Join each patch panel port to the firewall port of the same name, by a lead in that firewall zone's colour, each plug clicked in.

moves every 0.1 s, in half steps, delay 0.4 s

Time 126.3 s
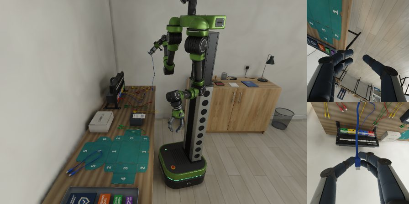C528 R491604743432571482525500403007t500486644i512509646m488511646e541639694 L537684489476588459593533516022t500520646i512481647m488481647e593643571

B508530501
hold
hold
hold
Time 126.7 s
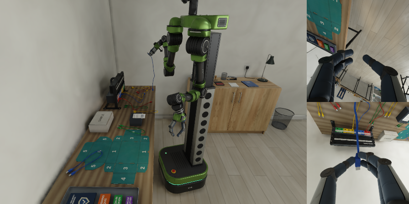C528 R490604727432571482526500403007t500486644i512509646m488511646e541639678 L538684473476588458593533517022t500520646i512481647m488481647e592643555

hold
hold
hold
hold
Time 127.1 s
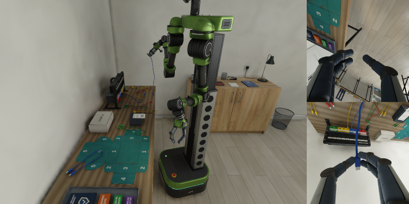C528 R489604717432571482526501403007t500486644i512509646m488511646e540639670 L538685463476588459593533517022t500520646i512481647m488481647e593642547

hold
hold
hold
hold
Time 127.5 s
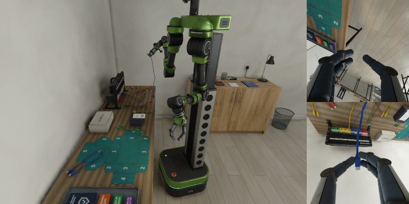C528 R490604720432571481526500403007t500486644i512509646m488511646e540639671 L538684466476588458593533517022t500520646i512481647m488481647e592643548

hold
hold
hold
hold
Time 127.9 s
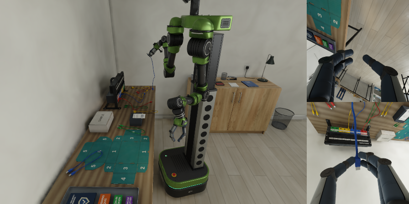C528 R490604719432571482526500403007t500486644i512509646m488511646e540639670 L538684465476588459593533517022t500520646i512481647m488481647e592643548

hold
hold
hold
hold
